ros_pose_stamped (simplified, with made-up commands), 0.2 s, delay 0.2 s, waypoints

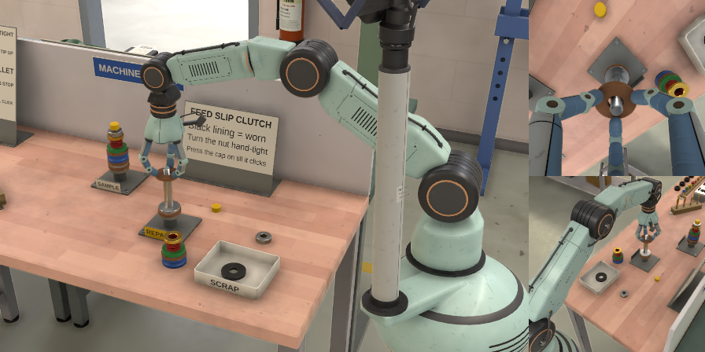R 515 398 172, 1 1 -100, -77 64 0, 41, tips 0 -28 145, 24 15 145, -26 13 145. Base. Camera -838 962 1000, 73 -46 -50, -52 -85 1
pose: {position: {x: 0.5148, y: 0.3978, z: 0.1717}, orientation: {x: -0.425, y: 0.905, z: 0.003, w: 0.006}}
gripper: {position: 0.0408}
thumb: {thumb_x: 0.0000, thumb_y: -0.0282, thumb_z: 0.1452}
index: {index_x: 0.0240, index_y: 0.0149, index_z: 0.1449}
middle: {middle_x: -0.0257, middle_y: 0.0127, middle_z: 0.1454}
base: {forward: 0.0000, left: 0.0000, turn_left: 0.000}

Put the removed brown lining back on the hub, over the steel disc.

pose: {position: {x: 0.5148, y: 0.3978, z: 0.1597}, orientation: {x: -0.541, y: 0.841, z: 0.004, w: 0.005}}
gripper: {position: 0.0263}
thumb: {thumb_x: 0.0000, thumb_y: -0.0152, thumb_z: 0.1401}
index: {index_x: 0.0080, index_y: 0.0040, index_z: 0.1370}
middle: {middle_x: -0.0068, middle_y: 0.0038, middle_z: 0.1373}
base: {forward: -0.0001, left: 0.0000, turn_left: 0.000}
